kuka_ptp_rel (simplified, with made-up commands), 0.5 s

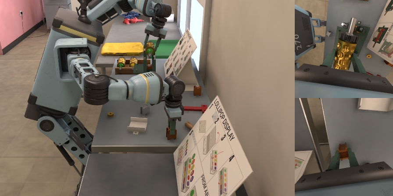R joints 113 82 -94 95 -90 86 14, 437 -534 44, -1 0 -100, 1 100 0, 25. L joints 148 -1 -110 70 -37 96 -36, 437 -32 256, -30 5 -95, 94 -16 -31, 50. Torso joints 430. Base. Camera 141 -1623 762, 15 88 -45, 98 -17 0

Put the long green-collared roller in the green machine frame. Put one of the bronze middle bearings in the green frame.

R: PTP_REL {A1 0.00, A2 -0.05, A3 0.00, A4 -0.02, A5 -0.01, A6 0.02, A7 0.03}
R: GRIP(16.2)
L: PTP_REL {A1 -2.90, A2 -0.76, A3 -0.33, A4 -2.13, A5 0.96, A6 1.92, A7 -0.85}
L: GRIP(40.7)
